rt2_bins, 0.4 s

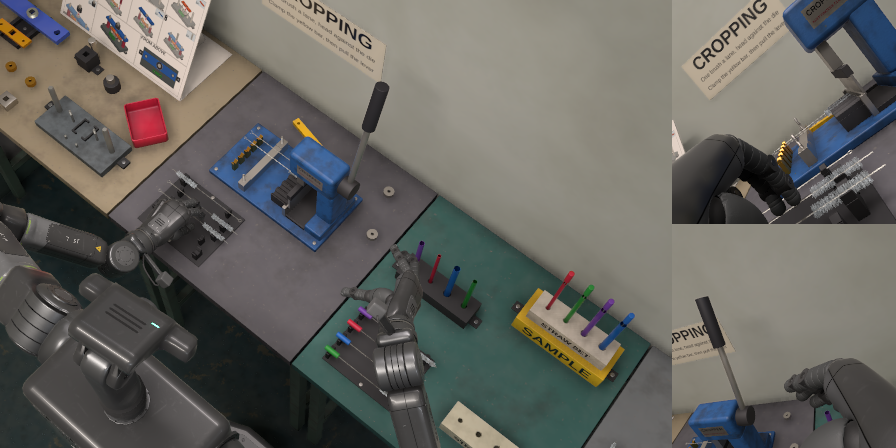R 443 -124 388, 17 82 -55, 98 -17 5, 96, tips 15 -12 123, 21 106 124, 4 106 125, -13 107 122, -28 104 102. L 427 333 39, 58 1 -81, -81 0 -58, 16, tips 15 -31 124, 23 -62 126, 6 -62 125, -10 -41 66, -21 -39 59. Base. Camera -132 -425 1799, 38 26 -89, 63 -78 5

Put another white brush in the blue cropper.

0 128 128 128 128 128 128 0 128 128 128 128 128 128 128 128 128 128 128 128 128 128 128 129 128 128 126 128 128 212 128 128 128 128 128 128 128 128 128 128 128 128 128 128 128 128 128 128
